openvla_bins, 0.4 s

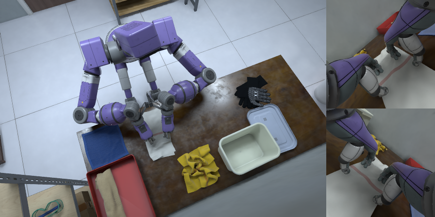R -82 153 1199, 4 36 93, 51 79 -33, 46, tips 15 17 124, 24 77 125, 7 78 125, -10 40 66. L 12 124 1210, -2 38 92, -14 -91 38, 45, tips 15 -17 124, 24 -77 125, 6 -77 125, -10 -40 66. Base. Camera 1200, 0 -35 -94

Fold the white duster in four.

128 129 130 128 128 128 122 128 128 128 128 128 128 128 128 128 128 128 128 127 129 131 128 128 129 120 128 128 128 128 128 128 128 128 128 128 128 128 128 128 128
